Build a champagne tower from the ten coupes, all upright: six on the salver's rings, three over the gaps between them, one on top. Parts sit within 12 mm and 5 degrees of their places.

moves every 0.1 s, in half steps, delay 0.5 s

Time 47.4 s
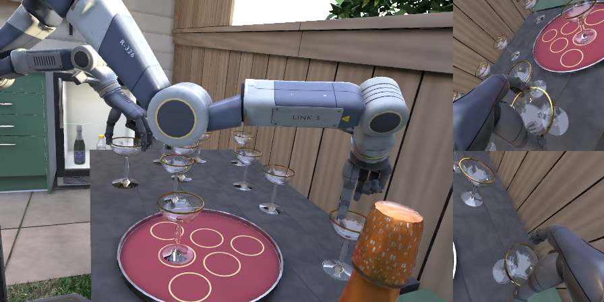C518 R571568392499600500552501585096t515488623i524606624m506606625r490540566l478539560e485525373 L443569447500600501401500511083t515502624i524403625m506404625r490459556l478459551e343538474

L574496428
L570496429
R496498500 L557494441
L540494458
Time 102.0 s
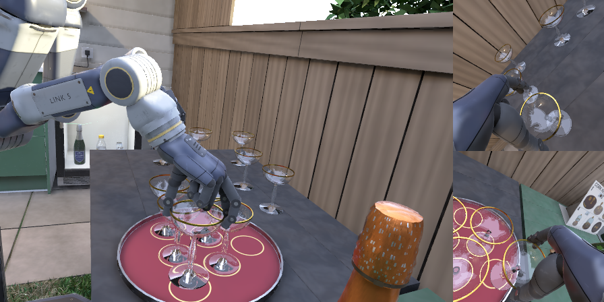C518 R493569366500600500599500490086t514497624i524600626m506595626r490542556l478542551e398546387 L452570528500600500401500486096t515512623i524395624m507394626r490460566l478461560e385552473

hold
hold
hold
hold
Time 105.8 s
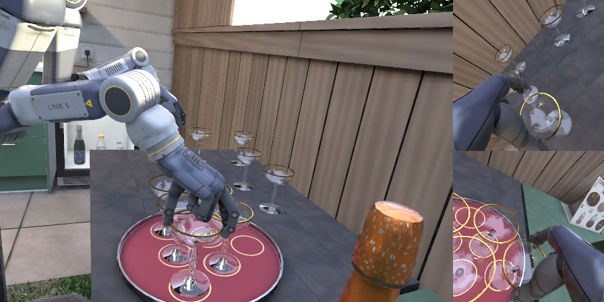C518 R493575368501600504599499489086t514497624i524600626m506595626r490542556l478542551e396545389 L452570528500600500401500486096t515512623i524395624m507394626r490460566l478461560e385552473

hold
hold
hold
hold
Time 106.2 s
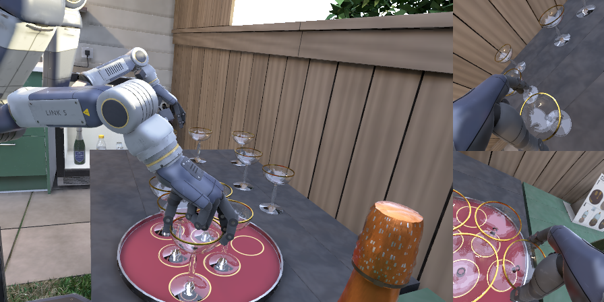C518 R493577368502600506599499489086t514497624i523600626m506595626r490542556l478542551e395544389 L452570528500600500401500486096t515512623i524395624m507394626r490460566l478461560e385552473

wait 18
Rt502516502i498496501m501491500
hold
hold
hold
hold
hold
hold
Rt500515501i500495501
hold
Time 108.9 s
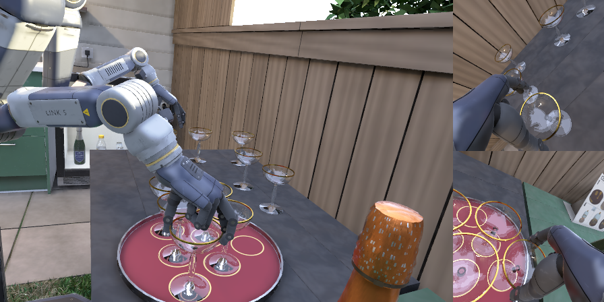C518 R493577368502600506599498489086t515496624i523600626m506595626r490542556l478542551e395544389 L452570528500600500401500486096t515512623i524395624m507394626r490460566l478461560e385552473

Rt500513501i500496501m501492500
Rt500506501i499499500m500497500
R498502498502498500500t500500501i499501500m500501500
Rt500499500i500502499m500503500
R498500498t501498500m500504500
R498482500t501498500m500505500
R500462502498498500500t501494499i500504499m500508500r500500503l500499501
R509454514498490500500i501507498r500499504l501497503
R518458533498480500500t500497499m500505499r500497504l501498505
R533470558498472500500i501503499r500499505l500499503
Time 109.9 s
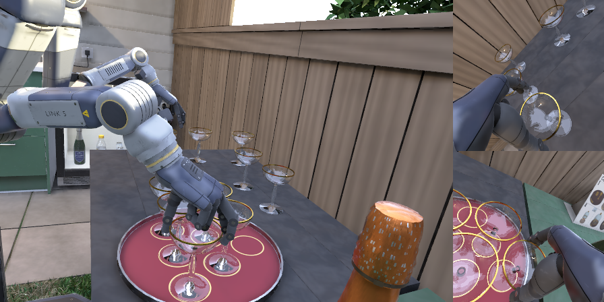C518 R493577368502600506600498490090t514493624i522600626m506597626r490542556l478542551e395544389 L452570528500600500401500486096t515512623i524395624m507394626r490460566l478461560e385552473

R546484580498468500500l500500502
R551494591500466498500r500500504l500500502
R551498593500464498500r500500502
R551498593498464500500r500500502l501500502
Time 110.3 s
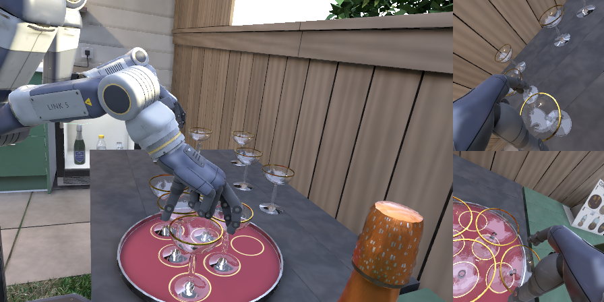C518 R495569370502600505600498495096t515488623i523604625m506605626r490542559l478540553e400547386 L452570528500600500401500486096t515512623i524395624m507394626r490460566l478461560e385552473

R551498593498466498500r500500502
R551498593500466498500l500500502
R551498593500464498500
R551498591500464498500l500500501
